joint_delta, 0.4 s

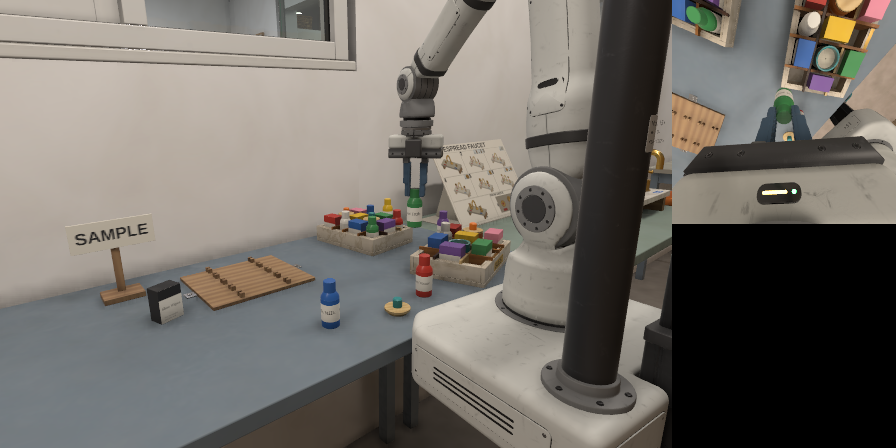R joints 6 3 128 1 50 43, 421 -37 196, 0 1 -100, -76 -65 -1, 21. Torso joints 520. Base. Camera -289 583 368, 83 -49 -25, -51 -86 -3

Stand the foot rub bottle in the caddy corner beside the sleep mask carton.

R556500520493480448479 B500500500
